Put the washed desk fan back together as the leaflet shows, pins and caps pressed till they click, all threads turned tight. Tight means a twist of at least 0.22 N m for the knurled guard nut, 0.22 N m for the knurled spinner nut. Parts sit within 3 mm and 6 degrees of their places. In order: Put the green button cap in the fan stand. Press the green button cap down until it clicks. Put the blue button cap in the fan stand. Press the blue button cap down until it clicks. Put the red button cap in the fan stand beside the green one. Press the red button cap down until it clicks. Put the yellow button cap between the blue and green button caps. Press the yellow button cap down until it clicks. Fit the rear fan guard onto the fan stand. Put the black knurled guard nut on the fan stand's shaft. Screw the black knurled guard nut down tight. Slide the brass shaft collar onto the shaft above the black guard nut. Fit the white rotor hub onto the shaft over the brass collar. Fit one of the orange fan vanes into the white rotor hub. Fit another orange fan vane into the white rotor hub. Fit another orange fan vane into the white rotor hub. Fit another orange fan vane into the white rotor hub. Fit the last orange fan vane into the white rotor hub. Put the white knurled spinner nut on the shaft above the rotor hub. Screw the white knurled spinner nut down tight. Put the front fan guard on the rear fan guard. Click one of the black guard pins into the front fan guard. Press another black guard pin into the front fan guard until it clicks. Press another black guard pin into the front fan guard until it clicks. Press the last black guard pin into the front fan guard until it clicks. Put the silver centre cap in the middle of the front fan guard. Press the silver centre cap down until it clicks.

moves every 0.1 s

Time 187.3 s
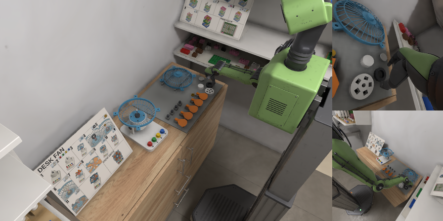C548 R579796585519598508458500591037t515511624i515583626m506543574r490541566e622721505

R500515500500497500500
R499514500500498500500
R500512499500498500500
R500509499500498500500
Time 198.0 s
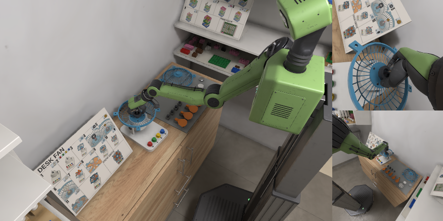C548 R465771495500598521400501491030t515515625i515576625m506545563r490543556e558715469

Rt500497500i500503500
hold
hold
R500500500499501500500
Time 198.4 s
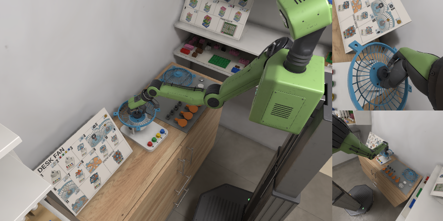C548 R465771495500598521400501491035t515512625i515579625m506545563r490543556e558715469

R500501500496505500500
R500501500492510500500
R500501501490513500500
R500501502490514501500
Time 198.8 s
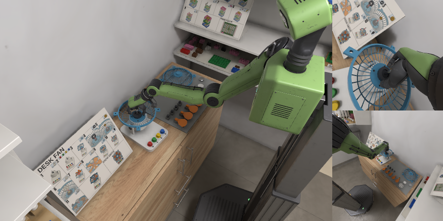C548 R465771495502599512400501503035t515512625i515579625m506545563r490543556e558714470

R500501502490514502500
R501500501491514502500
R501500501491514502500
R500500502491514503500m500500502r500499501
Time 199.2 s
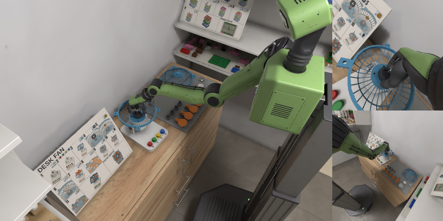C548 R465771495499600496404500527035t515512625i515579625m506545563r490543556e559715471

R500500502491514503500i500501500m500499506r500499505
R502500501492513503500t500501500m500498507r500499505
R505500498495507502500m500499507r500499505
R508500497m500500505r500499505
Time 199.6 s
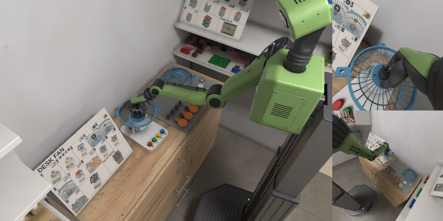C548 R466771494494599487408500540034t515513625i514580625m506543571r490541562e561717471

R511499503500502500500m500501504r500499504
R515500510500504500500i501499500r500499503
R520501510500504500500
R518501507500503500500i501496500
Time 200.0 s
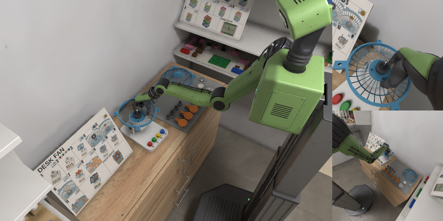C548 R472771497493599488410499544036t515513625i515585625m506544574r490540566e566721470

R500502511500503499500i500494500
R479502515500502499500i500494500
R465500515i500498500
R467500509i500501500
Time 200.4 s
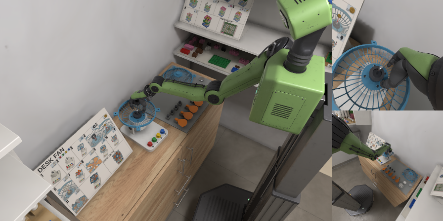C548 R466772502494599487411500546033t515513625i515579625m506544574r490540566e560715475

R486499498500498500500
R503498487500497501500
R505499479500496501500t507505500
R502500477500495501500t508504500
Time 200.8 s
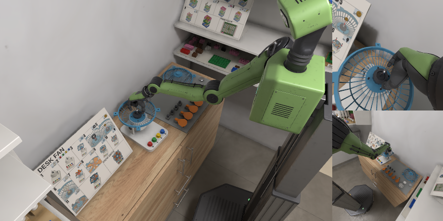C548 R464771498494599487409500542037t510510624i515580625m506544574r490540566e558714474

R506500482t509505500
R514501489t508506500
R517501502500502500500t505505500
R517500511500504500500t499500500
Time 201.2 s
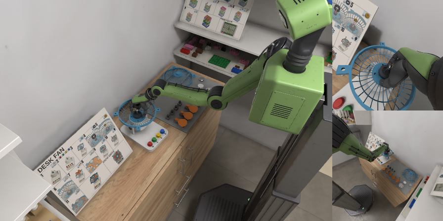C548 R467771495494599487409500541033t519515624i515582625m506544574r490540566e563719470

R520501510500504499500t497498500
R518502506500503499500t496497500i500497500
R500501510500503500500i500495500
R479501515500502500500i500494500
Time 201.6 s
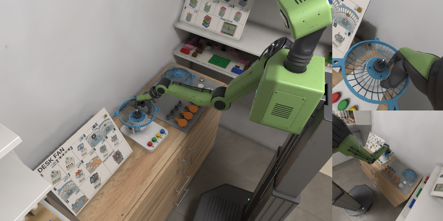C548 R471771500493599488411500546034t515513624i515580625m506544574r490540566e567721471

R465499515i500498500
R467500509i500501500
R486499498500499500500
R503499487500497501500t503505500
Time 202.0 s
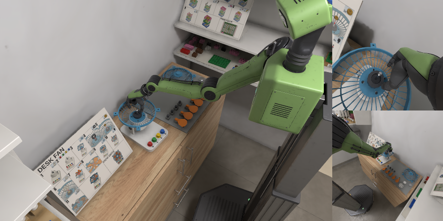C548 R462771503494599488411500546038t510509624i515580625m506544574r490540566e556711476

R506500479500496500500t506506501
R502500477500495500500t508504501
R506500481t509505501
R514502489t508506500
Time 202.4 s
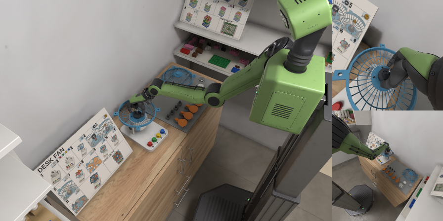C548 R465771494495599487408500540033t516514625i515580625m506544574r490540566e559715471

R517502502500502500500t505505500
R518500511500504500500t499500500
R520500510500504500500t497498500
R518501506500503500500i500496500
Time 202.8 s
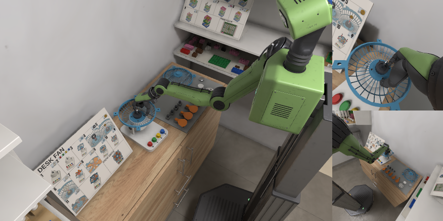C548 R472771498493599488410500544034t517515625i515584625m506544574r490540566e566721470

R500501510500503500500t498498500i500494500
R479501515
R465499515500501500500i500498500
R467500509i500501500
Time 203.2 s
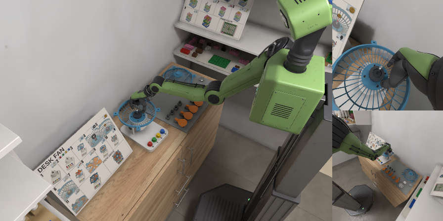C548 R464772503494599487411500546035t514512625i515579625m506544574r490540566e560715475

R486499498500498500500
R503499487500497500500t503504500
R506500479500496500500t506505500
R501500477500495501500t508503500
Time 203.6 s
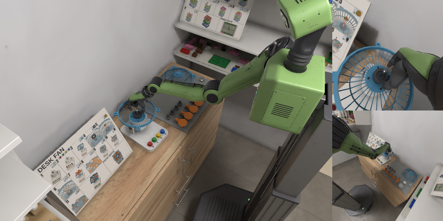C548 R464771498495599487409501542036t510510624i515580625m506544574r490540566e558713474

R502500484t509504500
R506501493t508506500
Rt505506500
hold
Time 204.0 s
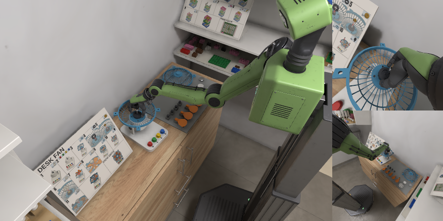C548 R465772495494599487408500540032t518515624i515580625m506544574r490540566e560716471

hold
R500500499t500502500
R501501499t499501500
R504502497t498501500
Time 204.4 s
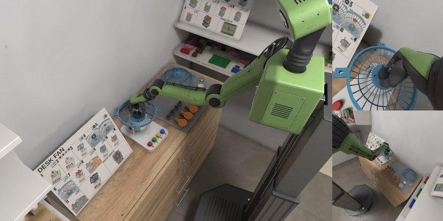C548 R465772495494599487409500540031t518515624i515580625m506544574r490540566e561717471

R508504497t498500500
R512503503500501500500t497498500
R515502510500503499500
R520502510500504499500
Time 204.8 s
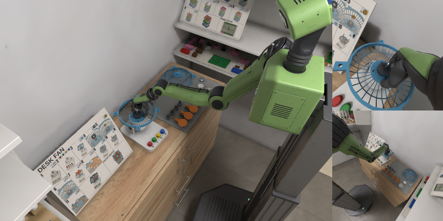C548 R470773497494599488410500543035t515514624i515585625m506544574r490540566e564720470

R518501507500503500500i500495500
R501501510500503500500t500499500i501493500
R480500515500503500500i501493500
R466500515i501498500
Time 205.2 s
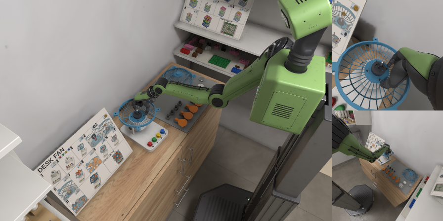C548 R468773502493599488411500546033t515513624i515578625m506544574r490540566e564719473

R467501510500500499500i500501500
R486500498500498500500i500502500
R503499487500497501500
R506501478500496500500t506505501
